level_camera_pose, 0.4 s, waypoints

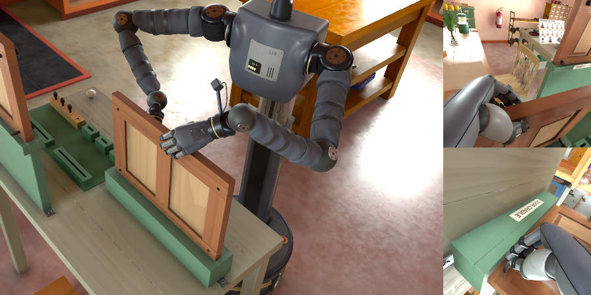R -181 1081 1175, -64 38 -67, 77 31 -56, 0, tips 17 47 123, 26 55 127, 6 50 125, -10 43 56, -22 41 51. L -61 813 974, -49 70 51, 76 7 64, 18, tips 16 -31 124, 21 -65 126, 4 -64 124, -13 -62 121, -28 -60 109. Base. Camera 1194, 6 65 76, 100 -10 0
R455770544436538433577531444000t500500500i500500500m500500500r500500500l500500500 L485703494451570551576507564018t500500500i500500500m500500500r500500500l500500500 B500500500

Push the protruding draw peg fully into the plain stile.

R450770540433533434574532441000t499507497i496491497m500496498r500499501l501500501 L483704492451570551576506564004t504468486i499519494m500510495r501504499l501502500
